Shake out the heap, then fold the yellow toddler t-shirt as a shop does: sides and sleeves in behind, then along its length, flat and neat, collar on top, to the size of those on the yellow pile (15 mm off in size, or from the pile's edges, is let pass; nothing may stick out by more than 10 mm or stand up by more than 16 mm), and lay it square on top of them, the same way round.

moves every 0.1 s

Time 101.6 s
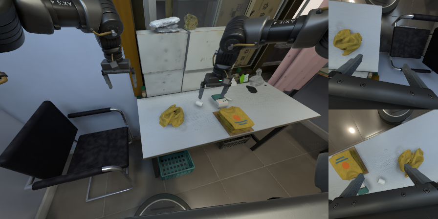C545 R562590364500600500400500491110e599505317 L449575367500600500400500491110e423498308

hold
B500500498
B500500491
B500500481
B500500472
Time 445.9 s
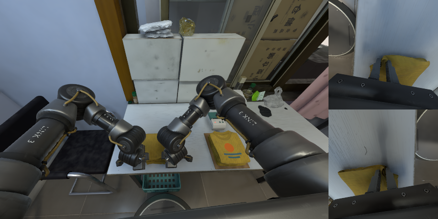C545 R504657311488595528503528404016e545558333 L471657310508595529492472596016e423560322

R500502502504500500500 L500502504504500501500
R501502502503501500505 L500502503503500500497
R500502502503501500500 L499502503503499500500
R500502502503500500504 L499502501503500500497
R500503502503500500500 L500502501503500501500
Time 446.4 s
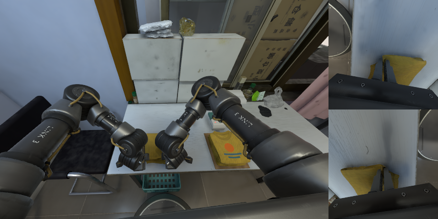C545 R504657312488593534502534406006e540559332 L471657311508593535491466594006e426561323

R500503501502500500490 L500502501
R500503501502500500500 L500502501502499500500
hold
L500502501501500500500
hold
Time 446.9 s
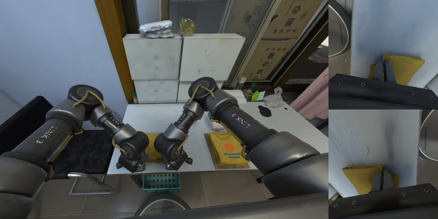C545 R504657313488592537502537407005e538559332 L472657311508592538491463592006e429561323

hold
R500502500498500500510
R500502499496500500512
R500502498494500500500
R501502497493499499520
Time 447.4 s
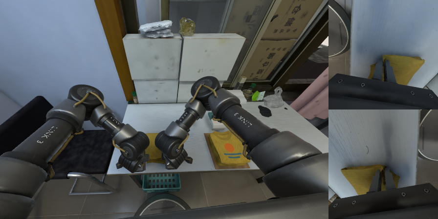C545 R504657312488593533502534406016e541559332 L472657311508592538491462592006e429561323

R500503496493499499500
R500503496492499499509
R500502495491499500500
R500502495491499500509
R500501494491499500500
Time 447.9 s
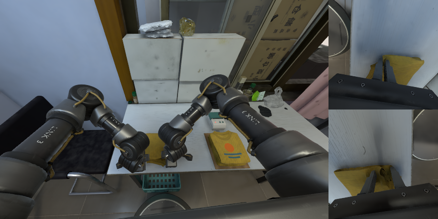C545 R504656310488597520504521402042e549558334 L472657311508592538491462592006e429561323

R499501494491499499508
R499500495491499499500 L499502500
R500499496493500500500
R500499498499500501500
R500500499506500501500
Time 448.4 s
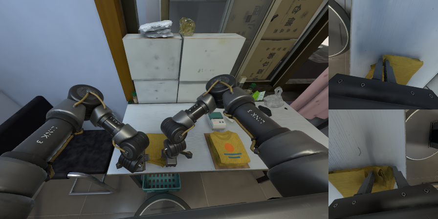C545 R504656308489599509505510401050e554558334 L471657311508592538491462592006e429561323

R499500499511501500500
R499500500512502500500e469499495
R499500501511501500500
R500500501509501501500
hold
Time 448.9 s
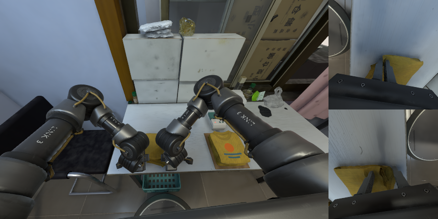C545 R504656308488596527503527404050e542558333 L472657311508592538491462592006e429561323

hold
R500502502501500500500
hold
hold
R499502502501500500496
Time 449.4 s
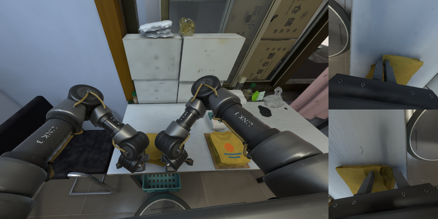C545 R504656307488595528503529404050e540558332 L471657311508592538491462592006e429561323

R499502503502500500492
R499502504
R500502504503501500496
R500502505503501500500
R500502504503500500497
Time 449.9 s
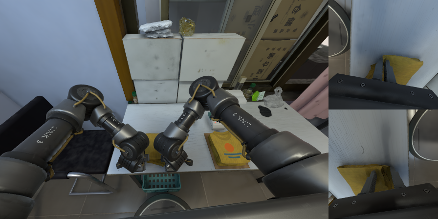C545 R504656308488594531502532405038e538558332 L471657311508592538491462592006e429561323

R499502505504500500500
R499502504504500501497
R499503505504501501500
R500502504503501500497
R500503505504500500500
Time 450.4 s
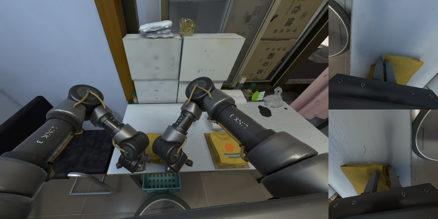C545 R504656310488592536502537407029e535559331 L471657311508592538491462592006e429561323

R500503505504500500497
R500503505505500501500
R500503504504501501497
R500504505504501500500
R499503504503500500497
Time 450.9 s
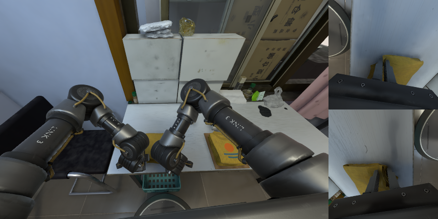C545 R504656311488590542501542409023e530559329 L471657311508592538491462592006e429561323

R499504504502500500500
hold
hold
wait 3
R500504504500500500497
R500504505499500500500
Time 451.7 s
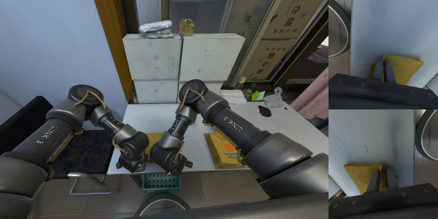C545 R504656311488590542501543410020e529559329 L471657311508592538491462592006e429561323

R500504505499500500504
R500504504498500500500
R500504503498500500497
R500504503500500501500
R500503502502500501497
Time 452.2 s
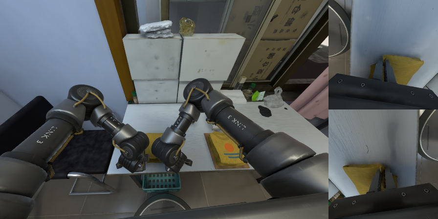C545 R504657312488591540501541409012e533560330 L471657311508592538491462592006e429561323

R500504503504500500500
R500504502504500500497
R500504502504501500500
R500504502504501500500e483503493
R500504502504501500500e481501492
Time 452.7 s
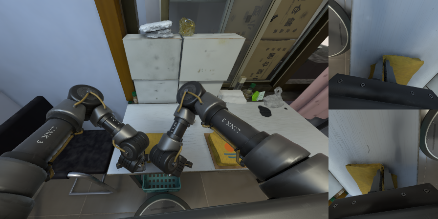C545 R504657312488588547500547412007e526561327 L471657311508592538491462592006e429561323

R499504503503500501500e485499492
R499504503503500501500e487500495
hold
hold
R500505504501500500500
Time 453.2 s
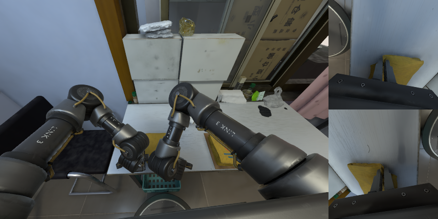C545 R504657313488586550500551414007e519560324 L471657312508592539491462592006e429561323

hold
hold
hold
R500503503499500500500 L500501501
R500501503498500500500 L500499501
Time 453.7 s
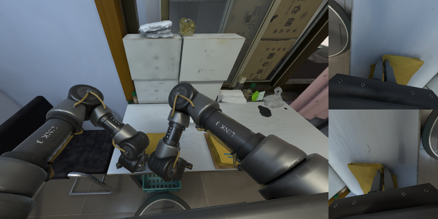C545 R504657313488586550501551414007e519560324 L471657311508592538491462592006e429561323

R500499503496500500500 L500497501498500500500
R500496501496500500500 L500496500498500500490
R500494500495500500500 L500494500
R500492499495499500500 L500493500499500500500
R501491500494499500500 L500491500498500500500
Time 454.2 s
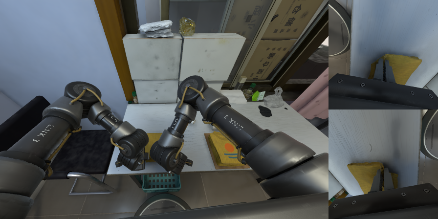C545 R504654312488589543501544410006e527556328 L471654311508593536491465593003e428558323

R501489500493499499500 L500489500498501500500
R501487501493500499500 L500487501498501500500
R500487501493499500500 L500487501497500500500
R500488502493499500500 L500488501497500500500
R500491501494499500500 L500491501498500500500
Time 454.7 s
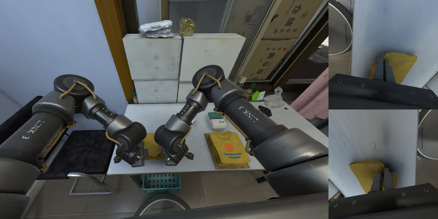C545 R504648313488594532502533406006e540549332 L471648312508594532492469595003e425552323

R500495501 L500495501
R500498500 L500498500
hold
hold
hold
hold
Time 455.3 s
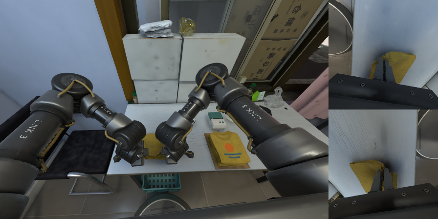C545 R504647313488594531503531405006e542547333 L471647312508595532492469595003e425551323

R500496501499500500500 L500497501499500500500e500492500
R500492502498500500500 L500492502498500500500e496489500
R500488503497500500500 L500488503497501500500e492486500
R500485503497499500500 L500485503497500500500
R499482504496499500500 L499483504497500500500
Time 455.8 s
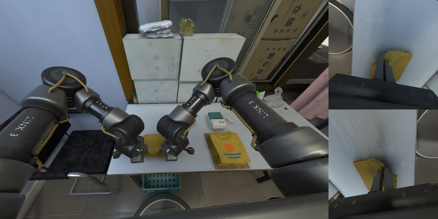C545 R504642314488596527503528404006e546543333 L471642313508596528492473596003e423545323

R500482504496500500500 L500482504496500500500
R500482505496500500500 L500482504496501500500
R500482505496500499500 L500482504496501499500
R499483505496500499500 L499483505496500499500
R499484505496499500500e511483498 L499484505496500500500
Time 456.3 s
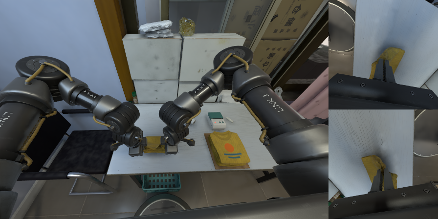C545 R504633317489597520504521402006e553535334 L471633315509597521492479598003e417537321

R500484506496499500500e513484498 L500484505496501500500
R500484506496499500500 L501484506496501500500
R500484506496500500500 L500484507496500500500
R500485506495500500500 L499484506495500500500
R500485506495500500500 L499485505495501499500
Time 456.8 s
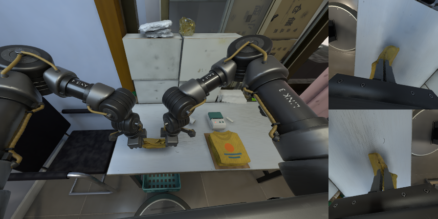C545 R504625320488598513504513401006e560528333 L471625318509599514493487599003e412530319

R500485506496499500500 L500485505496501499500
R500485505496499499500 L500485505496500500500
R500485504496500499500 L500485504496500500500
R500485503496500500500 L500486504495500500500
R500485503496499500500 L500485504496501500500
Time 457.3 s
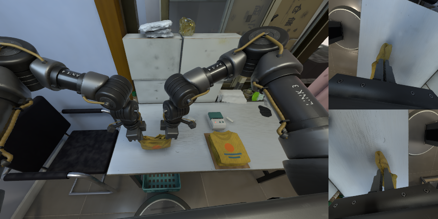C545 R504618322489599506505507400006e564523332 L471618321510599506494494600003e409525317

R500486503495499500500 L500486503496501500500
R500487503496500500500 L500487502496501500500
R500489502496500500500 L500489502496500500500
R500492502 L500491502497500500500
hold
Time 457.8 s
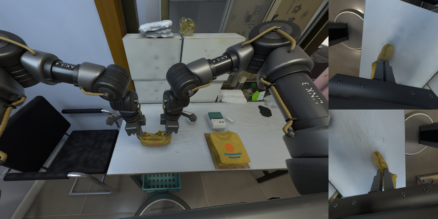C545 R504612323489599500506501400006e568520331 L471612322510600501495500600003e408522316

R500498500499500500500
hold
hold
R500500500
hold
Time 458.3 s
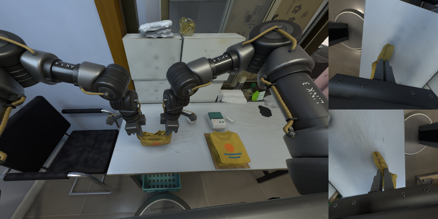C545 R504612323489599499506500400006e568520331 L471612322510600501495500600003e407521315

hold
hold
hold
hold
hold
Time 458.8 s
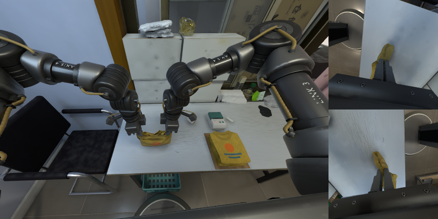C545 R504612323489599499506500400006e568520331 L471612322510600501495500600003e407522315

hold
hold
hold
hold
hold
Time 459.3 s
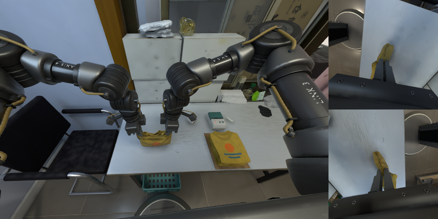C545 R504612323489599499506500400006e568520331 L471612322510600501495500600003e408522315

hold
hold
hold
hold
hold
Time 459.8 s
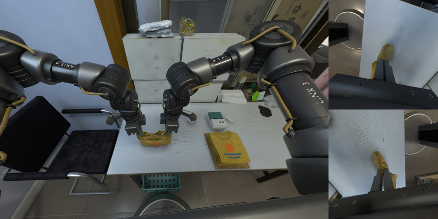C545 R504612323489599499506500400006e568520331 L471612322510600501495500600003e408522315

hold
hold
hold
hold
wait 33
L500499500
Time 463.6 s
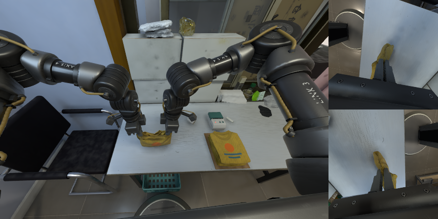C545 R504612323489599499506500400006e568520331 L471612322510600501495500600003e407522315

R502498500 L501497500
R503495501500499499500 L503495500500499500500e503493499
R505492501 L506492500
R507490501500498500500 L507490499500498500500
R509488501500498500500 L508488500
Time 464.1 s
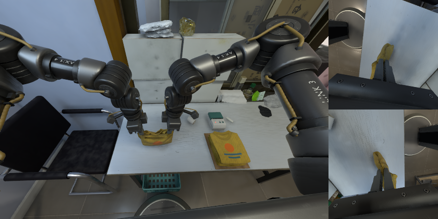C545 R506609324489599499508500400006e570518330 L473609322510600501493500600003e409519315

R509487502500498500500e510488495 L509487500499498500500
R509487503500498500500e511487494 L510487500499498500500
R510487503500498500500 L510487499500498500500
R511487502500498500500 L511487499500498500500
R511488502500498500500 L512488500500498500500
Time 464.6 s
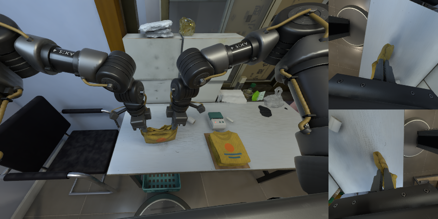C545 R511602325489599499511500401006e576512327 L478602322510600501490500599003e413514314

R511490502500497500500 L512490500500498500500
R512492502 L512492500500497500500
R513495503500497500500 L514494499500497500500
R516496503500496500500 L517496499500496500500
R519498503500495500500 L520498499500496500500
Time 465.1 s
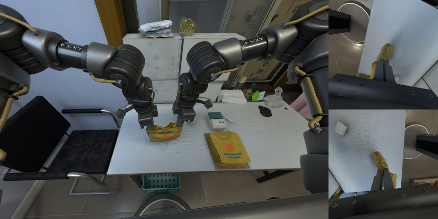C545 R518599326489599499517500401006e583511325 L486599321510600502484500599003e420512315

R521498504500495500500 L522499499500495500500
R522498504500495499500 L524499498500495499500
R523498504500495499500 L525498498500495499500e524497501
R524498504500495500500 L526498498500495500500
R526499504500495500500 L527498498500494500500
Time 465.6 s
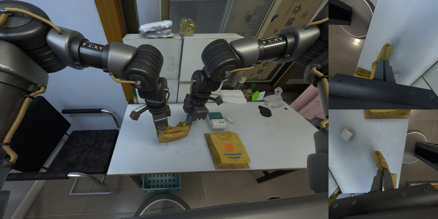C545 R529599329490599498525500403006e594511322 L498599321509600502476500597003e431512316

R527499504500494500500 L529499498500494500500
R527499505500494500500e523499489 L530499498500494500500
R526498505500494500500 L529498498500494500500
R526498504500494499500 L528498498500494499500
R526499504500494499500 L528498498500494499500
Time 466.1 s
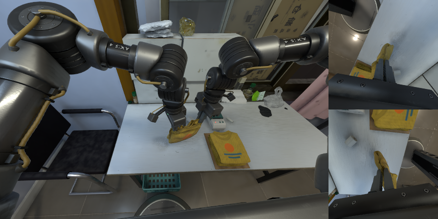C545 R542598331490599497535500406006e605511317 L512598320509600503466500594003e445512315

R525499504500495500500 L527499498500495500500
R525499504500495500500 L526499498500495500500
R524499504500495500500 L525499498500495500500
R521499504500495500500 L523499498500495500500
R519499503500495499500 L521499498501495500500
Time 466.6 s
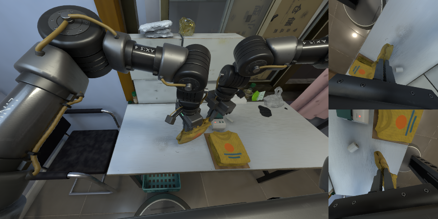C545 R554598333490599496543500410006e615513312 L525598319509600504458500591003e458513313

R517499503500495499500 L519499499501495499500e519498493
R516499502500496500500 L517499499500496499500
R513499502500497500500e508499493 L514499499500496500500
R510499502500497500500e505497495 L511499499500497500500
R505499501 L506499499
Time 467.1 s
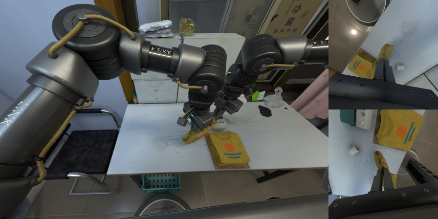C545 R561597334490599495549500413006e619513308 L532597318509600505452500588003e466513310

hold
hold
R500500500 L499500500
hold
hold
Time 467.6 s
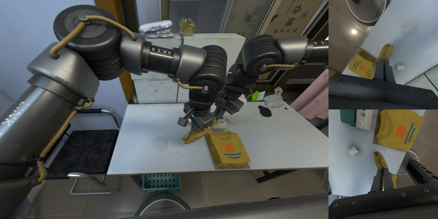C545 R561597334491599495549500413006e620513308 L533597318509599505452500588003e467513310

L500500500
B500500498
B500500489
B500500474
B500500459
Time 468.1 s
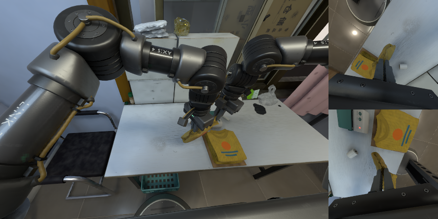C545 R561597334491599495549500413006e619513310 L533597318509599505452500588003e466513309

L503500499 B500500447
R502500499 B500500437
L501499499 B500500431
R501499499 L500499499 B500500429
R500499499 B500500428
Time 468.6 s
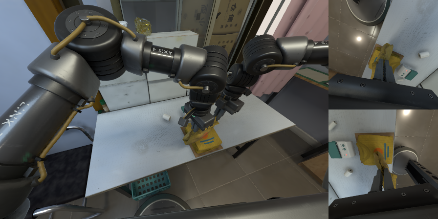C545 R562597334491599495549500413006e617513311 L533597318509599505452500588003e465513309

B500500432
B500500439
B500500448
B500500462
B500500475
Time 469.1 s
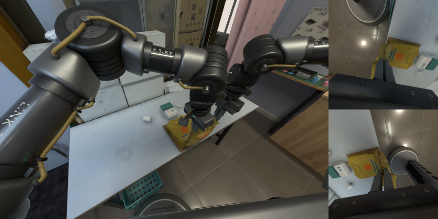C545 R561597334490599495549500413006e619514309 L533597318509600505452500588003e466513310

R497500501 L497500500
hold
hold
R499499500
hold
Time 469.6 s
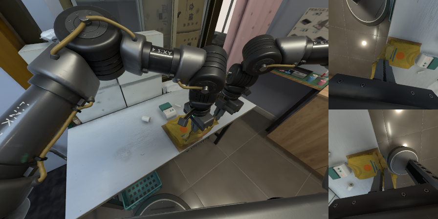C545 R561597334491599495549500413006e620513308 L533597318509599505452500588003e467513310

hold
hold
hold
hold
hold
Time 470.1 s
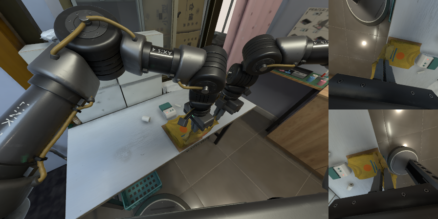C545 R561597334491599495549500413006e620513308 L533597318509599505452500588003e467513310

hold
hold
hold
hold
hold
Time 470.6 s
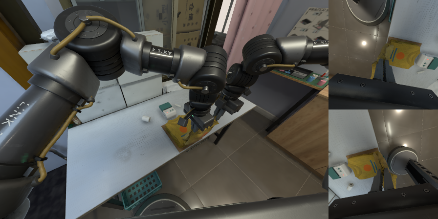C545 R561597334491599495549500413006e620513308 L533597318509599505452500588003e467513310

hold
hold
hold
hold
hold
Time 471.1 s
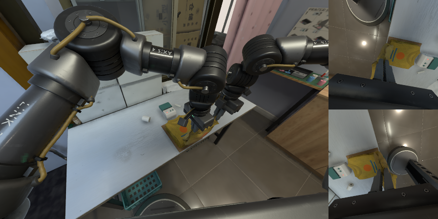C545 R561597334491599495549500413006e620513308 L533597318509599505452500588003e467513310

R499502500 L499502500
R498505501 L498505500
R497508501 L497508501500499500500
R497510502 L497509501
R497510503 L497510502
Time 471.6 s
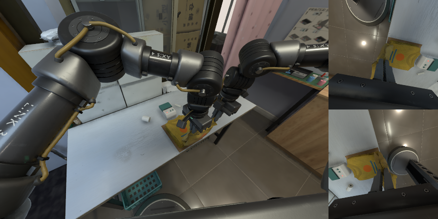C545 R560601335491599495549500413006e619515309 L532601318509599505451500587003e466515311

R497509503 L497509502
R496507505 L496507505
R494505509 L495505509
R493504512 L493504512
R492503514 L492503513
